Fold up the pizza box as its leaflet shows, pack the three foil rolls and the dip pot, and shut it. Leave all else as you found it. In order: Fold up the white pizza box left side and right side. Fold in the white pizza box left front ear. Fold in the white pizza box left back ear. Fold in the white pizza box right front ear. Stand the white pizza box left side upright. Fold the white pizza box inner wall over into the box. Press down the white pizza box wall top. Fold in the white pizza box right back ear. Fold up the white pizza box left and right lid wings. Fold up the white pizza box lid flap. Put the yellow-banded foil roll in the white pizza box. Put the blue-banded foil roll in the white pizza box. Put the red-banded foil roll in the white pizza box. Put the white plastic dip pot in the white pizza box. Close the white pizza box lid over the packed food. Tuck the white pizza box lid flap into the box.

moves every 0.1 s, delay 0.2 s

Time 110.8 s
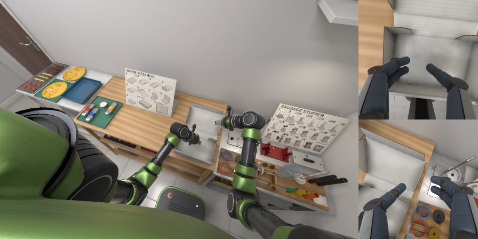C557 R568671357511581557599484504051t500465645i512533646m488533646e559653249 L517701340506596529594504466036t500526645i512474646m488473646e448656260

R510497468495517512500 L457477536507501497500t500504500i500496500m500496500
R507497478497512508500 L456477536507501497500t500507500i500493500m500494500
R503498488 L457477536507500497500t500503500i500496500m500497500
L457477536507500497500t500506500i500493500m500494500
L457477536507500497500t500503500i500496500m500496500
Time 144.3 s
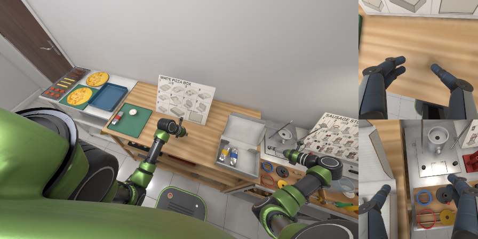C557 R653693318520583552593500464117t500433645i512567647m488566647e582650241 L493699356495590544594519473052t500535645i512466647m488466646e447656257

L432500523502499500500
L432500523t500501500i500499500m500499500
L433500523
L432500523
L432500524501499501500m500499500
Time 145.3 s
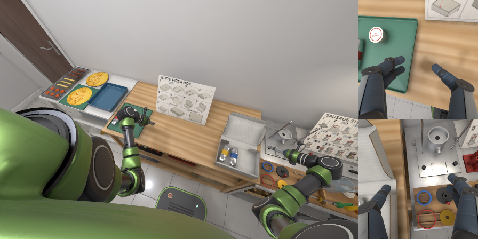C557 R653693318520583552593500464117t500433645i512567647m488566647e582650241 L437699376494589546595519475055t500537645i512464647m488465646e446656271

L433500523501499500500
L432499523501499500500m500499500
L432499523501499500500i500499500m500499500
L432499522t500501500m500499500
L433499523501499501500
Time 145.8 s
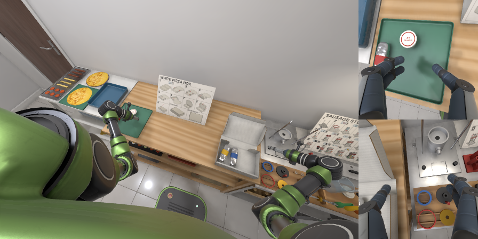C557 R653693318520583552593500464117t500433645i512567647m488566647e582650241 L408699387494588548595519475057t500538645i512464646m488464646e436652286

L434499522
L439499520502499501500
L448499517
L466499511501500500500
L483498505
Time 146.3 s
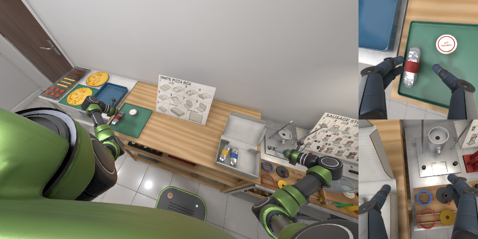C557 R653693317520583552593500464117t500433645i512567647m488566647e583650241 L381699397494587549595520476058t500538645i512463646m488463646e420642302

hold
hold
hold
hold
hold
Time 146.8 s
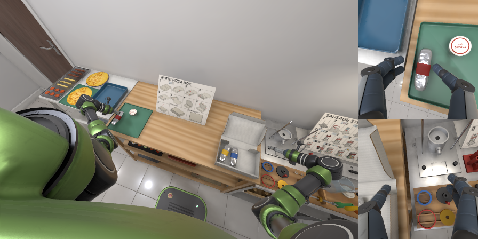C557 R653693317520583552593500464117t500433645i512567647m488566647e583650241 L375699399494587549595520476058t500538645i512463646m488463646e413636307

hold
L501499499
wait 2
L502519498
L502539497
L502551497
L501548498
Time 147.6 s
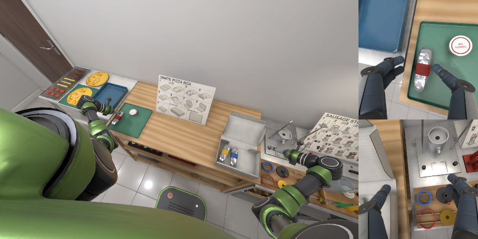C557 R653693318520583552593500464117t500433645i512567647m488566647e583650241 L375702399494587549595520476058t500538645i512463646m488463646e413636307

L501532498
L501516498
hold
Lt500496500i500504500m500504500
Lt500488500i500512500m500512500
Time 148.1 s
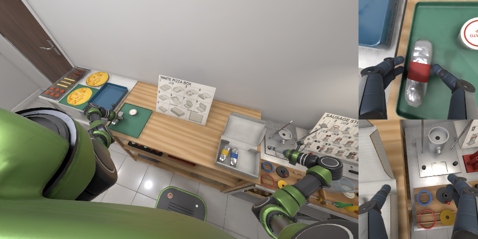C557 R653693318520583552593500464117t500433645i512567647m488566647e583650241 L376717399494587550595520476057t500538645i512463646m488463646e410631311

hold
Lt500489501i500511500m500499500
Lt500501500i500499500m500503499
Lt500498499i500502499m500505499
Lt500495497i500506497m500510498
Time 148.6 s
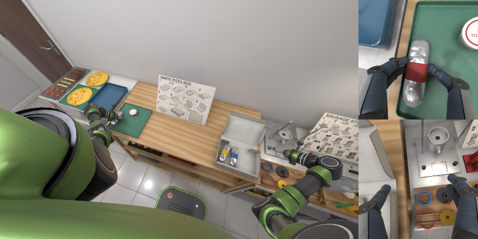C557 R653693318520583552593500464117t500433645i512567647m488566647e583650241 L376717399494587550595520476040t500527645i512473647m488467647e410631312

hold
Lt500491498i500509498m500513498
hold
hold
Li500510498
hold
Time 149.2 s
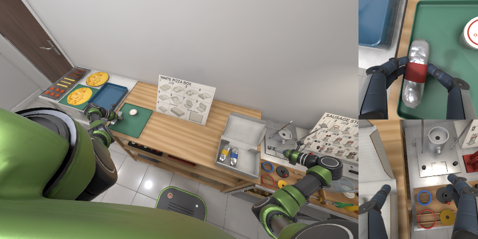C557 R653693318520583552593500464117t500433645i512567647m488566647e583650241 L375717399493586550595521476037t500525644i512473646m488469646e410631312

L501492498
L501476498
L502459498
L503446497t500495499i500505499m500504499
L508447495i500506499m500505499
L514457493t500493498
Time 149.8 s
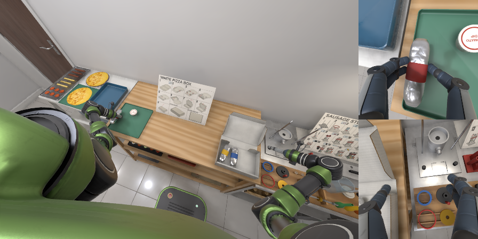C557 R653693317520583552593500464117t500433645i512567647m488566647e583650240 L376709398494587549595520476036t500526645i512474646m488471646e412634308

L527472489t500491498i500508498m500507499
L542485484
L555493480t500489497i500510497m500509498
L564497476
L567498475
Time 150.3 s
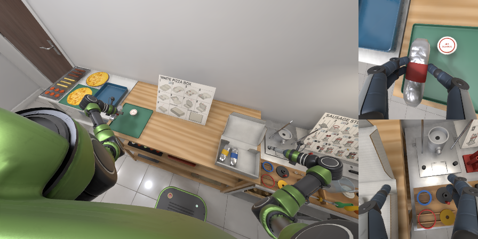C557 R653693317520583552593500464117t500433645i512567647m488566647e583650240 L386696394494587549595520476036t500526645i512474646m488471647e420642301

L568499474
L567500474
L566501474
L566501475
L567500475500501499500
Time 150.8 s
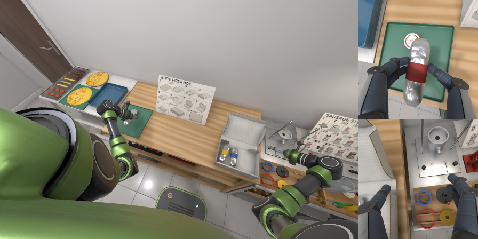C557 R653693318520583552593500464117t500433645i512567647m488566647e582650241 L413695384493587549595521477036t500526645i512474646m488471646e436652285

L567500475
L567500474
L566500474
L566500474
L566500475
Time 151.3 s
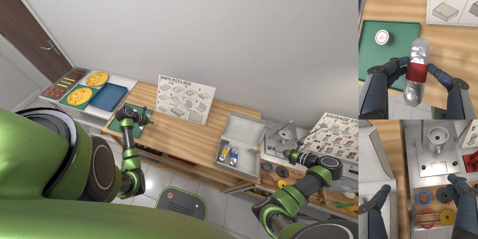C557 R653693318520583552593500464117t500433645i512567647m488566647e582650241 L442696374494587549595520476036t500526645i512474646m488471646e446656269

L566501475
L566501475
L566500474
L566500474
L566500474
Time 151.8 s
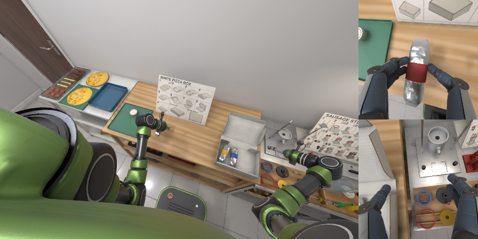C557 R653693318520583552593500464117t500433645i512567647m488566647e582650241 L470696364494587549595520476036t500526645i512474646m488471646e448656256

L566500475500501499500
L566500475
L566500475
L566500475
L567500475
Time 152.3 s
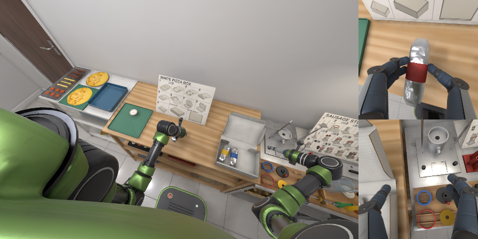C557 R653693318520583552593500464117t500433645i512567647m488566647e582650241 L498696354494587549595520476036t500526645i512474646m488471646e445656254

L567500475
L566500474
L566500475
L566499475
L566500475
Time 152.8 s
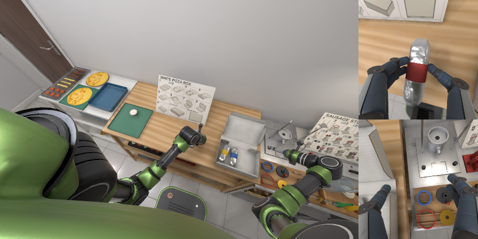C557 R653693318520583552593500464117t500433645i512567647m488566647e582650241 L526697343494587549595520476036t500526645i512474646m488471646e448656261

L566499474
L566500474
L566499474
L566499475500501500500
L566499475
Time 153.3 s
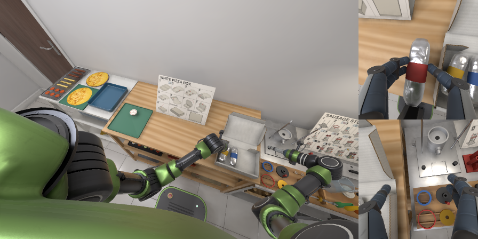C557 R653693318520583552593500464117t500433645i512567647m488566647e582650241 L554697333494587549595520476036t500526645i512474646m488471646e462655268

L566499475
L565499474
L565499474
L566499474
L566499475
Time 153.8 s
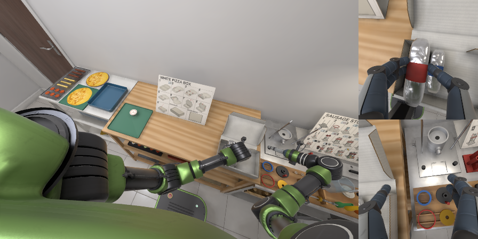C557 R652693318520583552593500464117t500433645i512567647m488566647e582650241 L582698322494587550595521475036t500526645i512474646m488471646e484649272

L556499478
L538498484
L519498491
hold
hold
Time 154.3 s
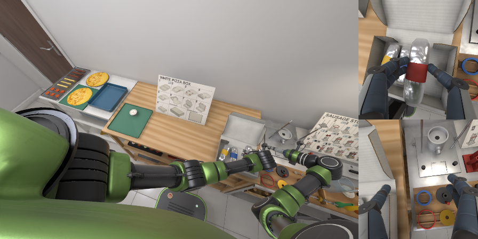C557 R652693318520583552593500463117t500433645i512567647m488566647e581650241 L604698314494587550595521475036t500526645i512474646m488471646e506635273

L499499499500501499500
hold
hold
L499519500
L499539500
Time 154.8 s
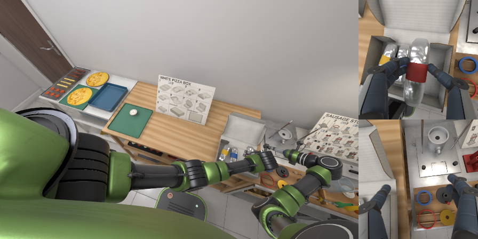C557 R652693318520583552593500464117t500433645i512567647m488566647e581650241 L606698313495587550595520474036t500526645i512474646m488471646e508634273

L499549500
L499548500
L492536501
L481522505
L476511506
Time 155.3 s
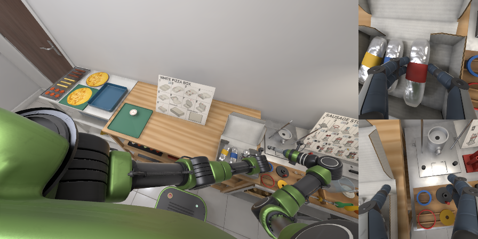C557 R652693318520583552593500464117t500433645i512567647m488566647e581650241 L607714314495587550595520474036t500526645i512474646m488471646e514628274

L477504506i500509498
L482503504t500495499i500504500m500504500
Lt500501500i500499500m500499500
Lt500502500i500498500m500498500
Lt500503500i500497500m500496500
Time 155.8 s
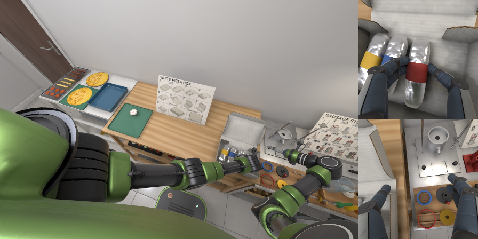C557 R652693318520583552593500464117t500433645i512567647m488566647e582651241 L601718316496587550595520474036t500526645i512475646m488472646e508634275

Lt500504500i500496500m500496500
hold
Lm500497500
Lt500505501
Lm500497500
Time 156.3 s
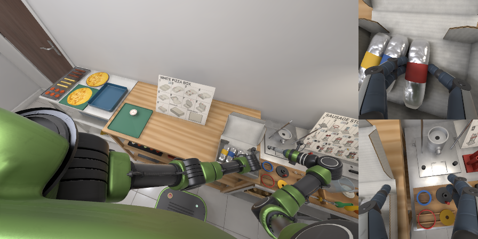C557 R652693318520583552593500464117t500433645i512567647m488566647e582650241 L600718316496587550595519474042t500528644i512470646m488468646e507635275

Lt500506502
hold
Lt500507502
hold
Lt500507502m500498501
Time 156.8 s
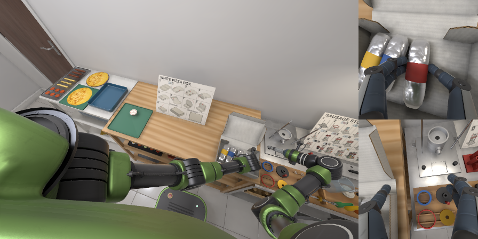C557 R652693318520583552593500464117t500433645i512567647m488566647e582650241 L600718316496587550595519474043t500528644i512469646m488467646e507635275

L497499500t500508502
L498483500
L498465500t500508501
L498452501t500502500m500499500
L493451501t500498499i500499500m500502499
L487461504500499500500i500498500
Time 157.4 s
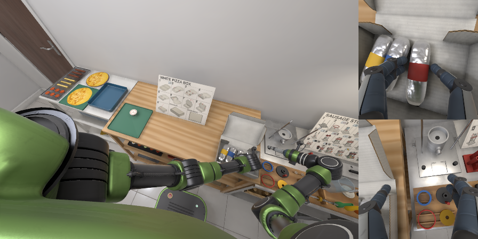C557 R652693318520583552593500464117t500433645i512567647m488566647e581650241 L600713316495587550595520474051t500535646i512469646m488465647e504636274

L478474508t500499500
L464487516499498500500
L450494523499498500500t500501500i500498500m500499500
L439498528499497499500t500501500
L435499529499497499500i500498500
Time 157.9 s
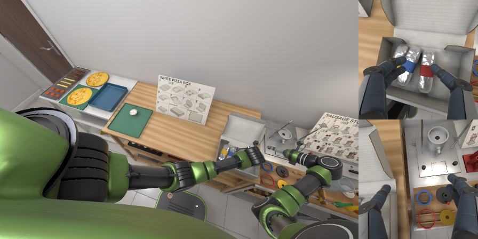C557 R652693318520583552593500464117t500433645i512567647m488566647e581650241 L593699319495587549595519475050t500534645i512468646m488467646e496642274

L434500529499496499500t500501500
L434500530499496500500t500502500i500498500m500498500
L434500530499496500500
L435500530499497500500
L435500529499497499500
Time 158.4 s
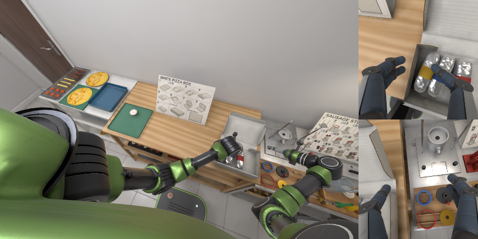C557 R653693318520583552593500464117t500433645i512567647m488566647e582650241 L568699331494588547596517479053t500535645i512466646m488466646e475652273

L434499529499497499500t500501500i500498500m500498500
L434499530499497499500
L434499530499497500500t500502500
L434500530499496500500
L435500529499496500500t500502500i500498500m500498500
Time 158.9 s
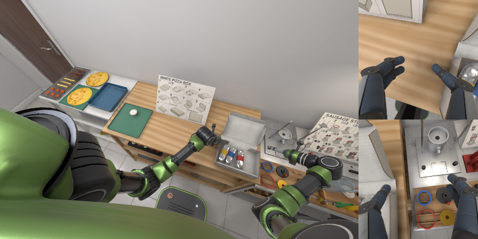C557 R653693318520583552593500464117t500433645i512567647m488566647e582650241 L541699344494589545597516482056t500537645i512464646m488464646e459655269

L435500529499496499500
L435500529499497499500t500502500
L434500530499497499500
L434500530499497500500i500498500m500498500
L434500530499496500500
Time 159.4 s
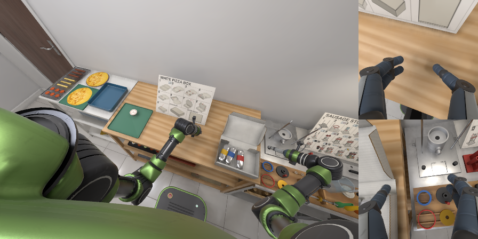C557 R653693318520583552593500464117t500433645i512567647m488566647e582650241 L514699357493590543598514487060t500539645i512462646m488462646e451656265

L435500529499496500500t500501500
L435500530499496500500
L435499530499497500500t500502500i500498500m500498500
L434499530499497499500
L434499529499497499500t500502500
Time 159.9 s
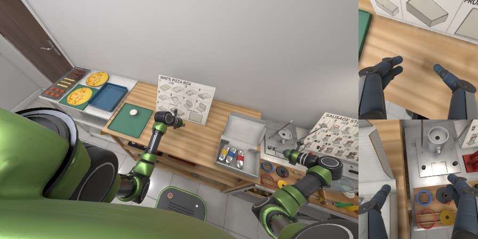C557 R653693318520583552593500464117t500433645i512567647m488566647e582650241 L487699370492591541599513491063t500540645i512461646m488460646e450656266

L434500529499497499500
L434500529498496500500t500502500i500498500m500498500
L435500530
L435499530499496500500
L435499530499497500500
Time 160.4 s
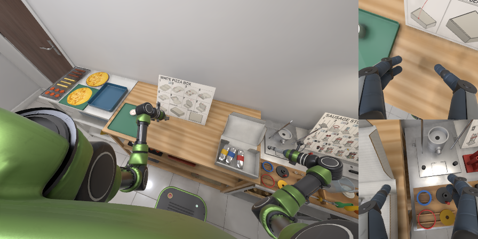C557 R653693318520583552593500464117t500433645i512567647m488566647e582650241 L460699383492592538599511495067t500543645i512459646m488459646e448655276

L434499529499496499500t500501500i500498500m500499500
L434499529499497499500
L435499529499497499500t500502500m500498500
L435499529499497500500
L437499528499497500500t500502500i500499500
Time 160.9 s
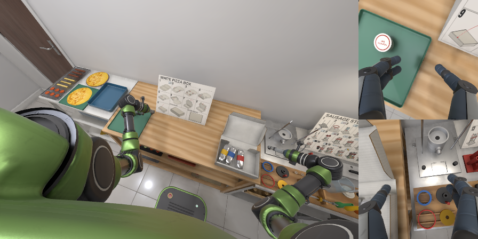C557 R653693318520583552593500464117t500433645i512567647m488566647e582650241 L433699396491593536600510500070t500544645i512457646m488457646e441651292

L444499525499497500500
L454499520499497500500
L471499512
hold
hold
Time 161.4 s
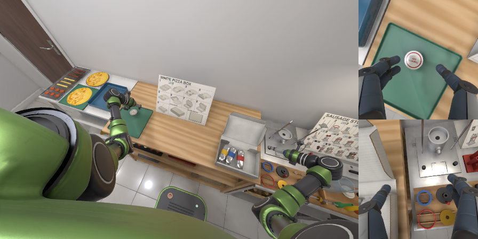C557 R653693317520583552593500464117t500433645i512567647m488566647e583650240 L409700407491594534600509504073t500546645i512456646m488456646e429641308

hold
L500502499
L499518501
L498536502500500499500
L498546501
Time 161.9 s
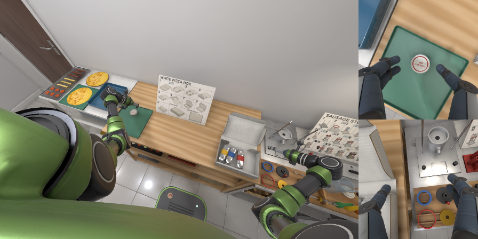C557 R653693317520583552593500464117t500433645i512567647m488566647e582650241 L405699409490594534599509505073t500546645i512456646m488456646e427639310

L498545500
L499531498
L500515498
hold
Lt500495500i500505500m500505500
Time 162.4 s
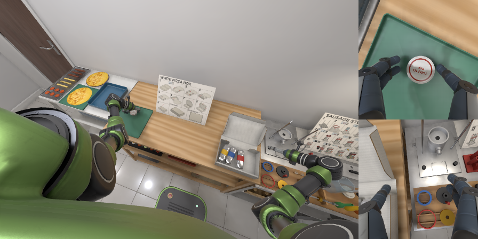C557 R653693317520583552593500464117t500433645i512567647m488566647e583650240 L404716410491594533600508505073t500546645i512456646m488456646e425635314

L500499499t500488500i500512500m500512500
Lt500488500i500512500m500512500
Lt500488500i500511500m500511500
Lt500497500i500503500m500503500
Lt500493499i500505500m500505500
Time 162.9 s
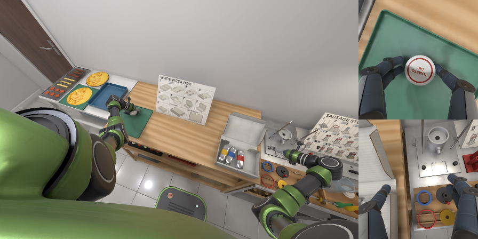C557 R653693317520583552593500464117t500433645i512567647m488566647e582650241 L404717410491594534600508505056t500537645i512464646m488464646e425635315

Lt500489498i500507499m500509499
hold
Lt500488497i500509498m500511498
Li500509498m500512498
hold
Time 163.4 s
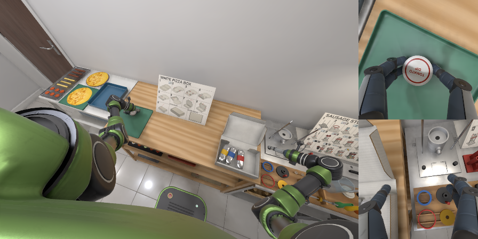C557 R653693317520583552593500464117t500433645i512567647m488566647e582650240 L404717410491594534600508505046t500532645i512469646m488468646e425635315

Li500509499
hold
hold
L500483499
L500466499
L502450498501501500500
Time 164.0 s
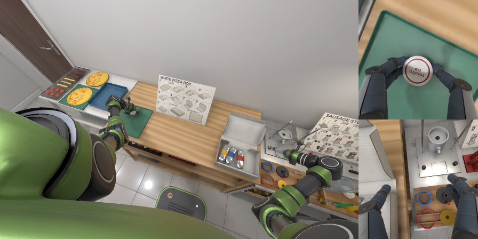C557 R653693317520583552593500464117t500433645i512567647m488566647e583650240 L404717410491594534600508505045t500531645i512470646m488468646e425635315

L504446496
L510453493500503500500
L517466489500505500500
L532480482500510500500
L546490475500514500500
